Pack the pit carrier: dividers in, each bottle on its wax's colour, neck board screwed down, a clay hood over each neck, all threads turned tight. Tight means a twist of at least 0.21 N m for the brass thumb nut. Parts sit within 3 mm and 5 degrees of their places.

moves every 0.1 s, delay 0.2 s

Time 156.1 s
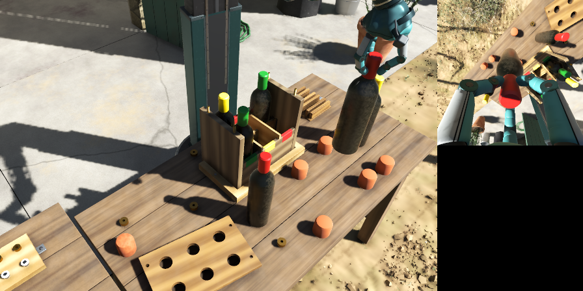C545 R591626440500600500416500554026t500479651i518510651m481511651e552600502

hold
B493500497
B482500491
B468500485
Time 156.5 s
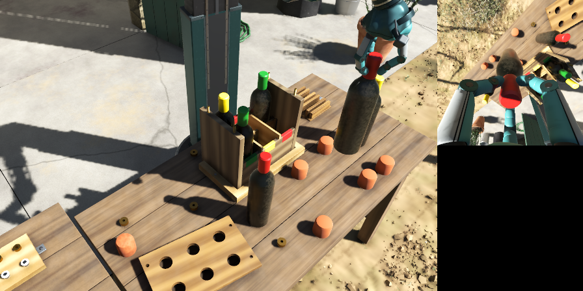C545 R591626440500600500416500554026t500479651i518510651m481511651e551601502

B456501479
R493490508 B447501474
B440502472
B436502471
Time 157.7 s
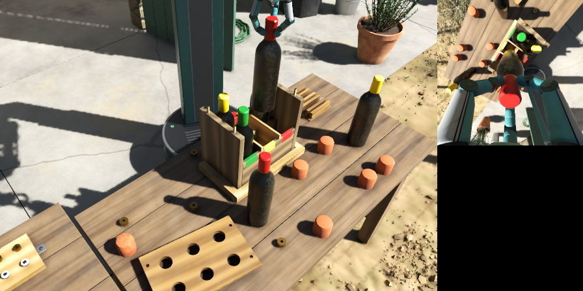C545 R533625486500600500428500570026t500479651i518510651m481511651e508601553

hold
hold
hold
Rt500518491
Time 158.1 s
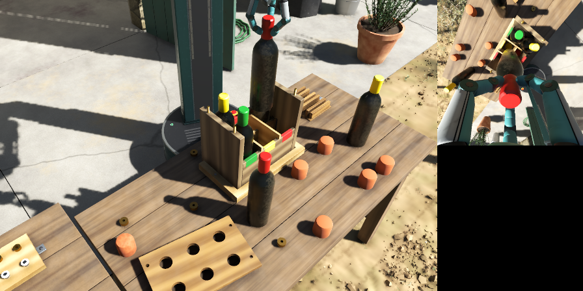C545 R535626485500600500428500570026t500479651i518510651m481511651e508600554

hold
hold
hold
hold
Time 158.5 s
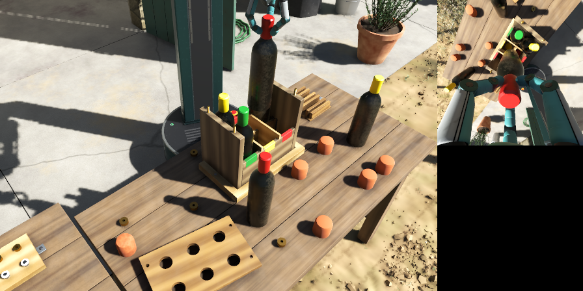C545 R533625486500600500428500570026t500479651i518510651m481511651e508600554

hold
R496495504500499500500
R491495507500497500500
R485494510500495500500
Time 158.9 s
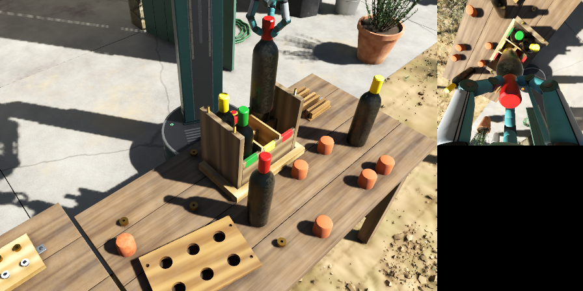C545 R534626485500600500428500569026t500479651i518510651m481511651e508601554

R482492511500493500500
R481490513500492500500
R482491516500492500500
R485496517500494500500
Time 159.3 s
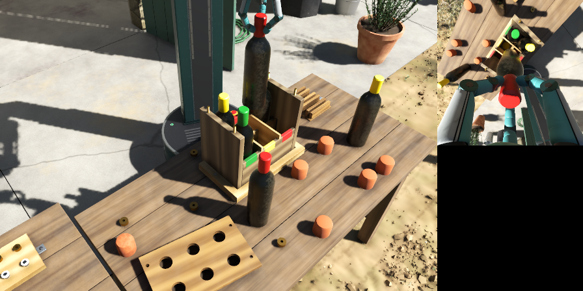C545 R527625489500600500422500562026t500479651i518510651m481511651e504604554

R489503516500495500500
R492514513500497500500
R495524509
R498530505500499500500
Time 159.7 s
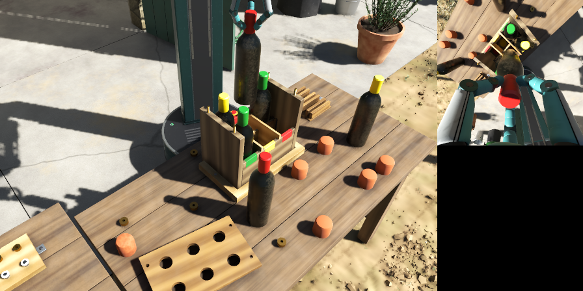C545 R522628495500600500417500556026t500479651i518510651m481511651e500612556

R499531502
R500526502
R499519502
R500508503
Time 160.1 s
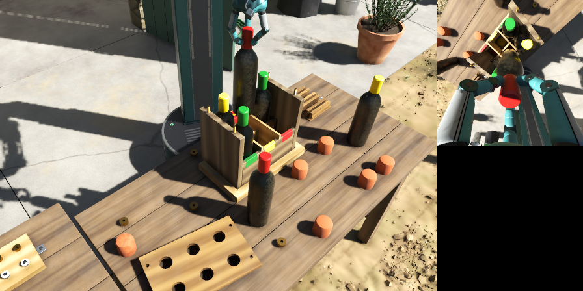C545 R521643495500600500417500556026t500479651i518510651m481511651e499622560

hold
hold
hold
hold
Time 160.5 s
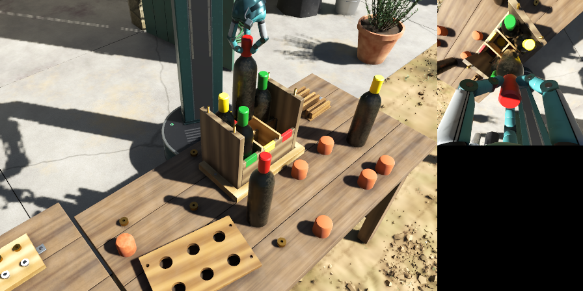C545 R521646496500600500417500556026t500479651i518510651m481511651e499624561

hold
R499497501
R499499501
R500501501
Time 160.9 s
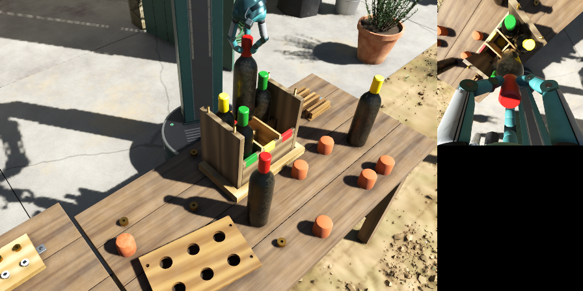C545 R522646496500600500417500556026t500479651i518510651m481511651e499624561

R500502501500500500500
R500502502
R500503502i472484479m529482479
R500505502
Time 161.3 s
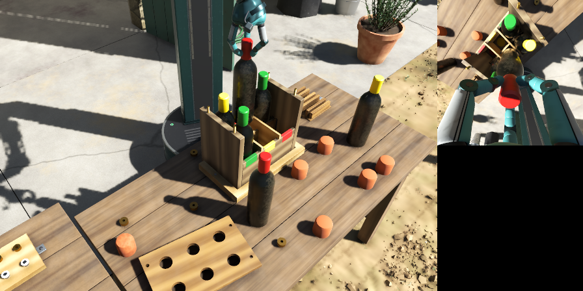C545 R521649495500600500417500556026t500479651i518510651m481511651e499625562

R499507502
R499504502t500518491m529482479
Rm529482479
Rm529482479
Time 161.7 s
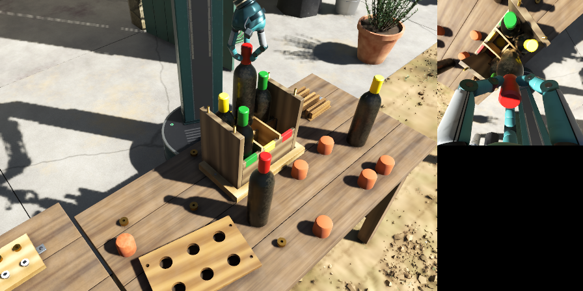C545 R521653496500600500417500556026t500479651i518510651m481511651e499627563

Rm529482479
Rm529482479
Rm529482479
R500498501m529482479
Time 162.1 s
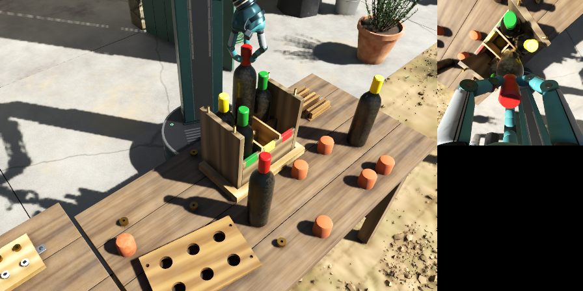C545 R521653496500600500417500556026t500479651i518510651m481511651e499627563

R500504501m529482479
R499508503m529482479
R498506505m529482479
R497503505t500517492m529482479
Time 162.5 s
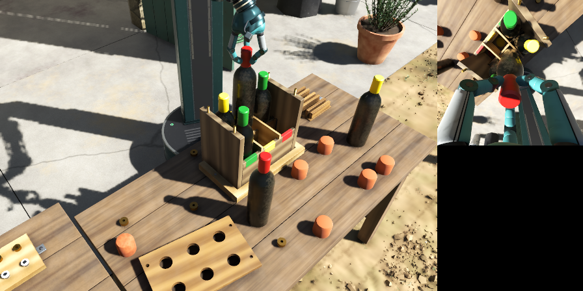C545 R521656495500600500417500556026t500479651i518510651m481511651e499629564

R498503503m529482479
R499512502m529482479
R501526500500500501500m528482479
R502537499m528482479
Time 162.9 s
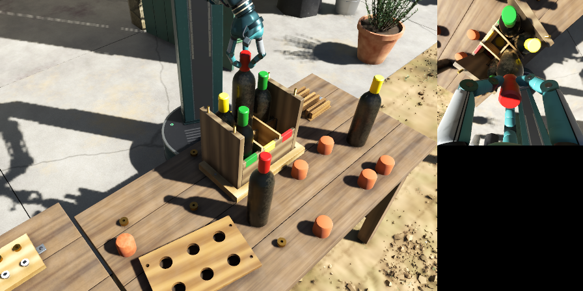C545 R521661496500600500417500556026t500479651i518510651m481511651e498631566

R503541498m528482479
R502537499500500500500m528482479
R501527500500500500500m528482479
R501516500m528481479
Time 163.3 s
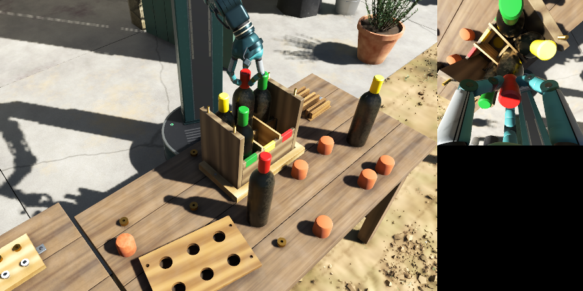C545 R522679495499600501417498556026t500479651i518510651m481511651e498635569

R500508501m528481480
R500502501m528481480
Rm528481480
Rm528481479
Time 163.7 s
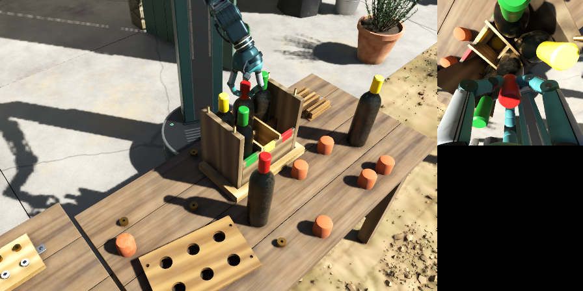C545 R522686495499600501417498556026t500479651i518510651m481511651e498636570

Rm528481479
Rm528481480
Ri472483479m528481480
Rm528481479
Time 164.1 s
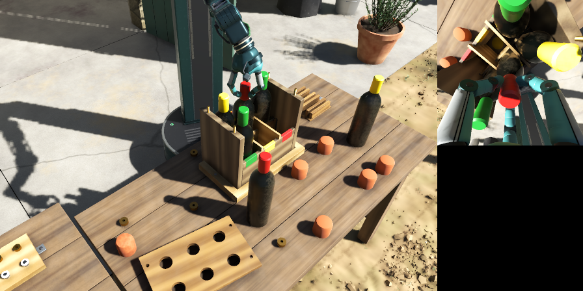C545 R522686495499600501417499556026t500479651i518510651m481511651e499636570

R500495502m528481479
R501496503m528481479
R501498503m528481479
R500502502t500513494i478487485m522485486
Rt500505498i492495496m508495496
Rt500499500i501500500m499500500
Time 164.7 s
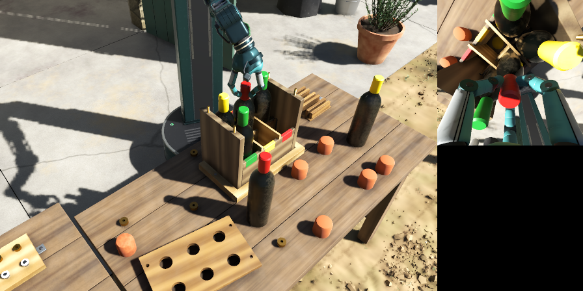C545 R522687495499600501417499556026t500479651i518510651m481511651e499637570

Rt500499500
R500499501t500498500i501501500m499501500
Rt500498500i501501500m499500500
Rt500494500i505503500m496502500
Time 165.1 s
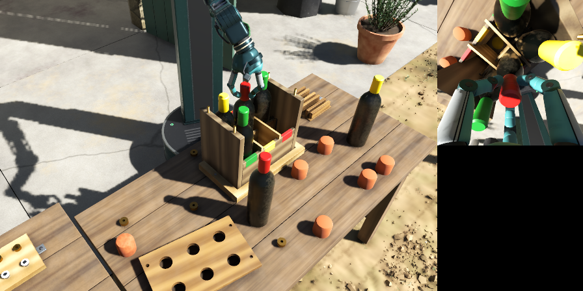C545 R522687495499600500417499556030t500477652i520511651m478513652e499637570

Rt500493501i507504501m494503500
Rt500493501m494503500
Rm497502500
Ri502501500
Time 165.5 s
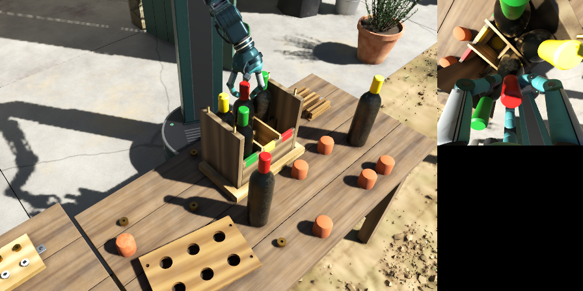C545 R522687496499600500417499556042t500471652i525514652m474515652e499637570

hold
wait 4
R501500499
R501501499
hold
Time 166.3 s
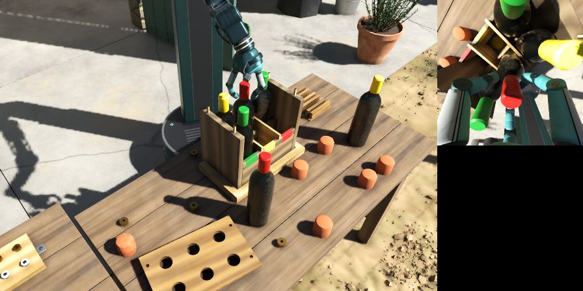C545 R522687496499600501417499556047t500468653i527516652m472516652e499637570

R500500500
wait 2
R498500502
R497501504499500499500t500503500i498499501m502499501
R497502504t500506500i497498501m504498501
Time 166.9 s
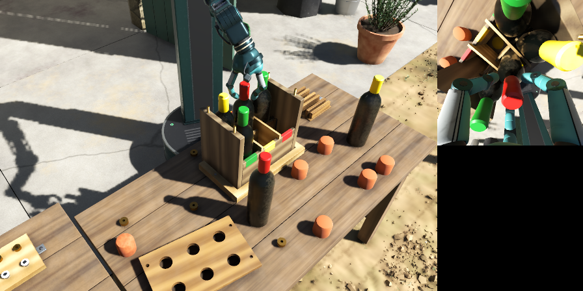C545 R522687496499600501417499556047t500468653i527516652m472516652e499637570

Ri496498500m504498500
Rt500506500i495497500m505497500
Rt500505500i495497500m505497500
Rt500505500i495497500m505497500
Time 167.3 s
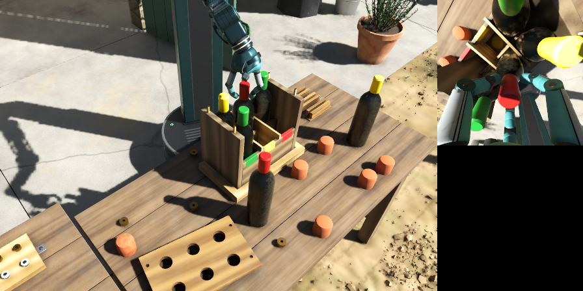C545 R522688497500600500417500556038t500474653i524514653m475514653e498639571

Rt500503500i495497500m505497500
Rt500500499i495497500m505497500
Rt500505498i494497498m506496498
Rt500516493i483490490m518490490
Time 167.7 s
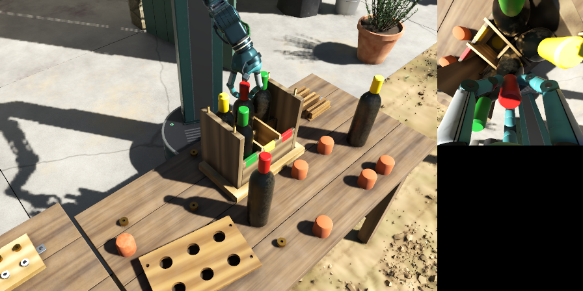C545 R522688496500600500417500556029t500477653i520511653m479512653e498638571

Rt500525488i473484481m528484481
Rt500527486i470482478m531482478
hold
R500496500
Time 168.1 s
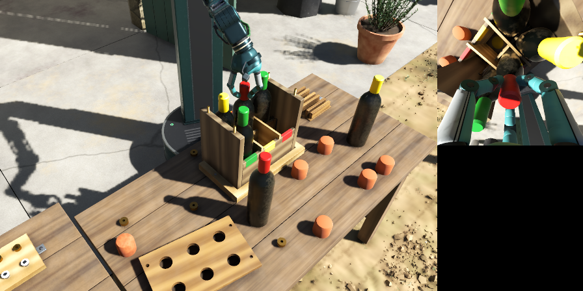C545 R522688496500600500417500556025t500479652i518510652m481511652e498638571

R500493500
R500491499m530482479
R500489499
R501489499500500500500
R501491499
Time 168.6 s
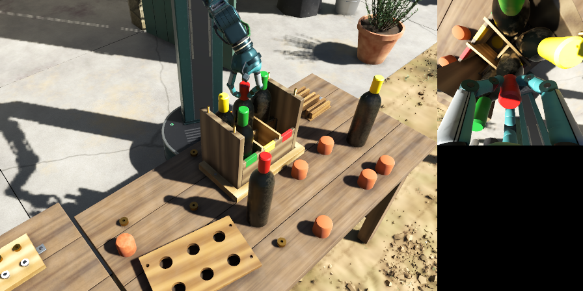C545 R522687496500600500417499556025t500479652i518510652m481511652e498638571

R501491498
R500492498500500500500
R500496499
R500499500
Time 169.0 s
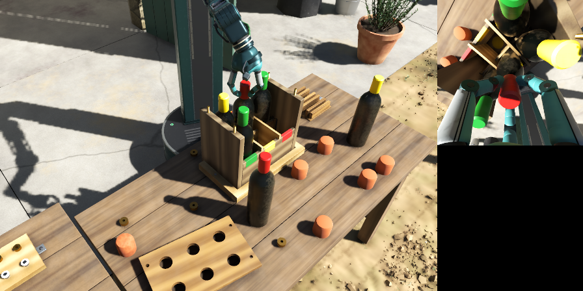C545 R522685495500600501417499556025t500479652i518510652m481511652e498636570

hold
R500495501
hold
hold
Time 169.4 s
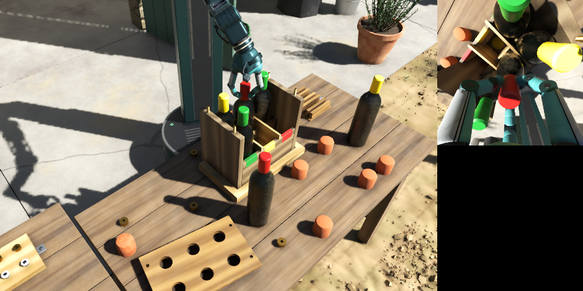C545 R522686495499600501417499556025t500479652i518510652m481511652e498636569

hold
hold
R500495502
R500494502
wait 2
Ri471482479m530481478
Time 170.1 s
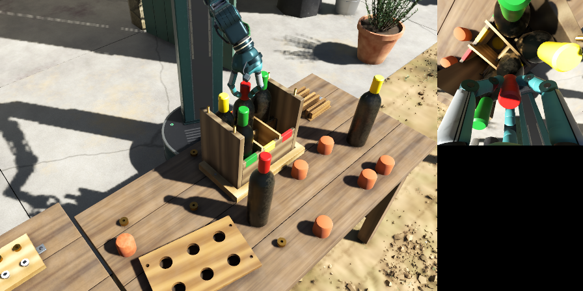C545 R522686495499600501417499556025t500479652i518510652m481511652e498636570

Ri471482479m530481478
R499495502i471482479m530481478
R499496502i471482479m529481479
R500498502i471482479m529481479
R500500502i471482479m529481478
R500503502t500513494i484490491m516490491
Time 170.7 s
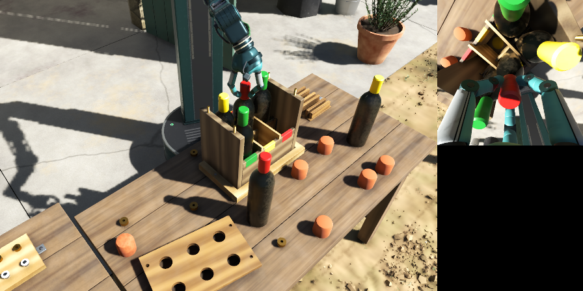C545 R522686495500600501417499556025t500479652i518510652m481511652e498637570

Rt500499500i499500500m501500500
Ri501500500m499500500
Rt500499500i501501500m499501500
R500500500t500499499i501501499m499501499
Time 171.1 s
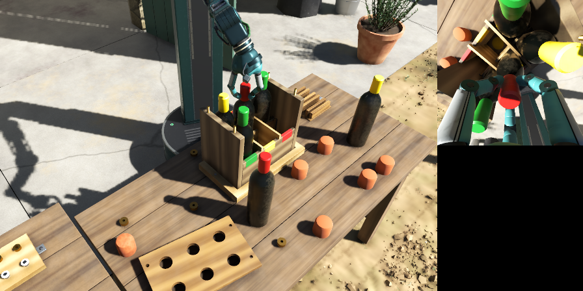C545 R522688495500600500417499556028t500477653i519511653m480512653e498637570

Rt500497499i502501499m499501499
Rt500492500i508504499m494504499
Rt500492501i508505500m493504499
Ri506504500m494504499
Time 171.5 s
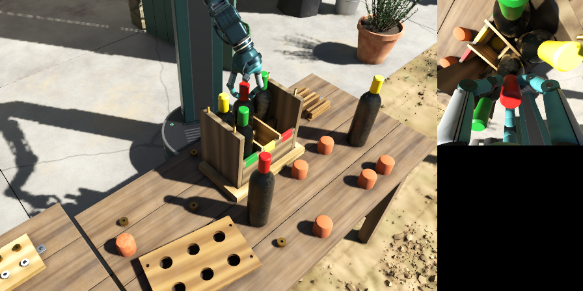C545 R522687495500600501417499556034t500475652i521512652m477514653e498637570

Rt500497500m498501500
hold
hold
hold
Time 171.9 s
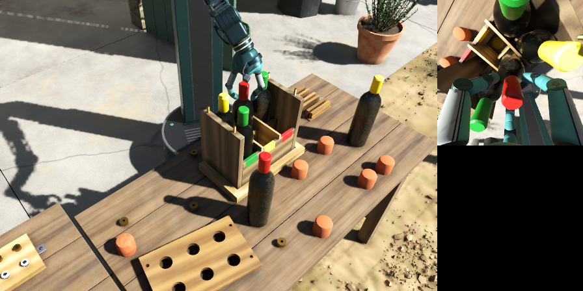C545 R522687495500600501417499556048t500468652i528516652m471516652e498637570

hold
hold
hold
R500501500
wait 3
R499491501
R498481502
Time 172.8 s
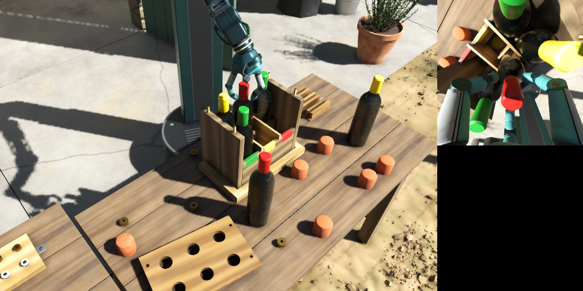C545 R522688495500600501417499556048t500468652i528516652m471516652e498637570

R498472502
R499467502t500499500
R497469500501501501500
R494476499501503502500
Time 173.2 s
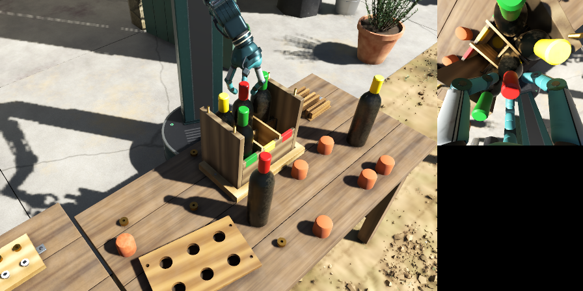C545 R521679496500600500417499556048t500468652i528516652m472516652e498636569

R485483496502506503500
R476488494502510504500
R468491493503512504500
R465494493502512503500
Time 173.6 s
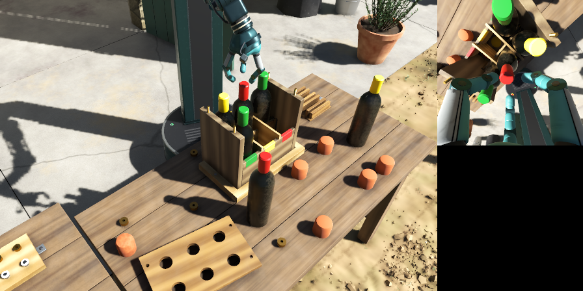C545 R517670495496600502421496561049t500467652i528516652m472516652e497632566

R471496493501509501500
R481498495500505499500
R491499497
hold
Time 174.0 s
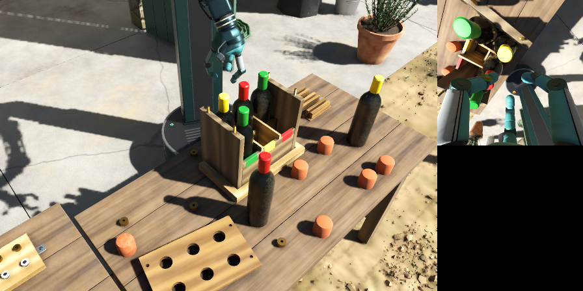C545 R504667492494600506431492572049t500467652i528516652m472516652e492630564

R500500500
hold
hold
B506500503
